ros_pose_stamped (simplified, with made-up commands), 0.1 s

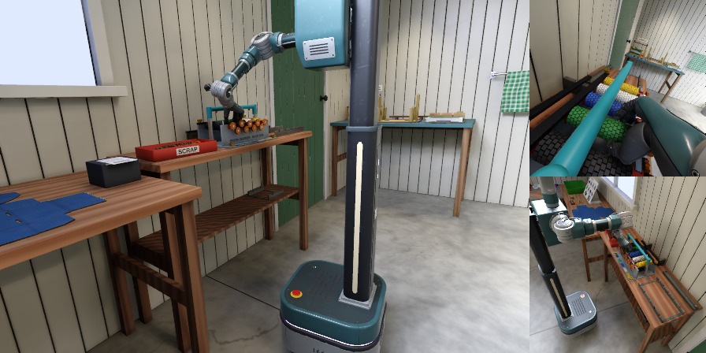R 548 -107 917, 37 -23 -90, -14 -97 18, 32, tips 16 23 124, 24 71 125, 7 70 125, -10 43 56, -22 42 51. Base. Camera -290 1073 1015, 47 -84 -25, -88 -48 -4
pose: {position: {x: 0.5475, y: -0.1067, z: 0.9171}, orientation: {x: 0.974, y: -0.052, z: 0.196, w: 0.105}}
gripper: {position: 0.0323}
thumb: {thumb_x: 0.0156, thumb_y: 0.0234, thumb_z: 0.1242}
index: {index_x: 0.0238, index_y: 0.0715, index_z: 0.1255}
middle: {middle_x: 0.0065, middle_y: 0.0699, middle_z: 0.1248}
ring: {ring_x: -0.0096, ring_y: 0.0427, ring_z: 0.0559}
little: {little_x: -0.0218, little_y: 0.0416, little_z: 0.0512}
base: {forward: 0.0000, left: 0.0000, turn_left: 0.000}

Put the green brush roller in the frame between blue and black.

pose: {position: {x: 0.5471, y: -0.1065, z: 0.9164}, orientation: {x: 0.974, y: -0.052, z: 0.195, w: 0.104}}
gripper: {position: 0.0183}
thumb: {thumb_x: 0.0166, thumb_y: 0.0304, thumb_z: 0.1232}
index: {index_x: 0.0228, index_y: 0.0675, index_z: 0.1255}
middle: {middle_x: 0.0066, middle_y: 0.0669, middle_z: 0.1248}
ring: {ring_x: -0.0102, ring_y: 0.0424, ring_z: 0.0560}
little: {little_x: -0.0214, little_y: 0.0413, little_z: 0.0515}
